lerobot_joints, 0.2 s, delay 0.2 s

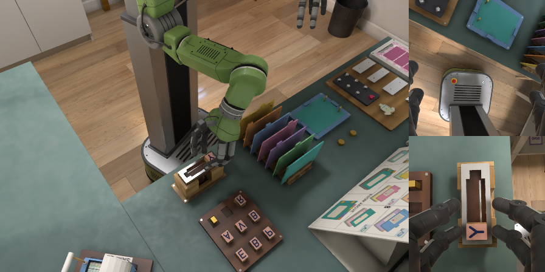R joints 10 -17 11 107 18 -129 -131, 317 -358 104, -13 -45 -88, -95 32 -2, 35, tips 18 -26 147, 18 25 147, -18 26 147, -18 -26 147. L joints 5 -48 51 120 142 137 -133, 347 161 257, 28 -21 -94, 10 -97 24, 126, tips 18 74 147, 18 -74 147, -18 -74 147, -18 74 147. Torso joints 828. Base. Camera 559 -724 805, -33 49 -81, 82 57 1
{"right_j1.pos": 10.1, "right_j2.pos": -17.4, "right_j3.pos": 11.3, "right_j4.pos": 107.3, "right_j5.pos": 18.0, "right_j6.pos": -129.2, "right_j7.pos": -131.0, "right_grip.pos": 28, "right_thumb_x.pos": 18.4, "right_thumb_y.pos": -25.7, "right_thumb_z.pos": 146.8, "right_index_x.pos": 18.4, "right_index_y.pos": 25.1, "right_index_z.pos": 146.9, "right_middle_x.pos": -18.4, "right_middle_y.pos": 25.5, "right_middle_z.pos": 146.5, "right_ring_x.pos": -18.4, "right_ring_y.pos": -25.5, "right_ring_z.pos": 146.8, "left_j1.pos": 4.6, "left_j2.pos": -47.7, "left_j3.pos": 51.3, "left_j4.pos": 119.7, "left_j5.pos": 142.2, "left_j6.pos": 136.9, "left_j7.pos": -132.7, "left_grip.pos": 100, "left_thumb_x.pos": 18.5, "left_thumb_y.pos": 74.0, "left_thumb_z.pos": 146.6, "left_index_x.pos": 18.4, "left_index_y.pos": -74.1, "left_index_z.pos": 146.5, "left_middle_x.pos": -18.4, "left_middle_y.pos": -74.1, "left_middle_z.pos": 146.5, "left_ring_x.pos": -18.4, "left_ring_y.pos": 74.1, "left_ring_z.pos": 146.5, "t1.pos": 828.1, "forward.pos": 0.0, "left.pos": 0.0, "turn_left.pos": 0.0}

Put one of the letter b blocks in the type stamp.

{"right_j1.pos": 10.3, "right_j2.pos": -16.0, "right_j3.pos": 14.2, "right_j4.pos": 107.2, "right_j5.pos": 21.8, "right_j6.pos": -135.6, "right_j7.pos": -129.0, "right_grip.pos": 28, "right_thumb_x.pos": 18.4, "right_thumb_y.pos": -25.0, "right_thumb_z.pos": 146.9, "right_index_x.pos": 18.4, "right_index_y.pos": 25.3, "right_index_z.pos": 146.9, "right_middle_x.pos": -18.4, "right_middle_y.pos": 25.6, "right_middle_z.pos": 146.5, "right_ring_x.pos": -18.4, "right_ring_y.pos": -25.3, "right_ring_z.pos": 146.7, "left_j1.pos": 4.5, "left_j2.pos": -47.6, "left_j3.pos": 51.3, "left_j4.pos": 119.6, "left_j5.pos": 142.1, "left_j6.pos": 137.0, "left_j7.pos": -132.7, "left_grip.pos": 100, "left_thumb_x.pos": 18.5, "left_thumb_y.pos": 74.0, "left_thumb_z.pos": 146.6, "left_index_x.pos": 18.4, "left_index_y.pos": -74.1, "left_index_z.pos": 146.5, "left_middle_x.pos": -18.4, "left_middle_y.pos": -74.1, "left_middle_z.pos": 146.5, "left_ring_x.pos": -18.4, "left_ring_y.pos": 74.1, "left_ring_z.pos": 146.5, "t1.pos": 828.1, "forward.pos": -0.1, "left.pos": 0.0, "turn_left.pos": 0.0}
